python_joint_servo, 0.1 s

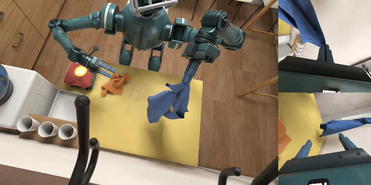R joints 67 71 -55 123 -45 45 -134, 393 -113 1015, 15 94 -31, 5 31 95, 90. L joints 144 47 -88 91 91 -77 -25, 493 212 1323, 88 -19 -43, 47 38 80, 2. Torso joints 260. Base. Camera 741 70 1796, -33 -1 -94, -21 98 6
right.servo_j([1.176, 1.242, -0.961, 2.152, -0.784, 0.788, -2.344])
right.gripper.move(0.090)
left.servo_j([2.518, 0.823, -1.539, 1.580, 1.593, -1.347, -0.432])
left.gripper.move(0.002)
torso.move(0.260)
base.move(0.000, 0.000, 0.000)

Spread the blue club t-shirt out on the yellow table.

left.servo_j([2.518, 0.824, -1.539, 1.581, 1.592, -1.346, -0.430])
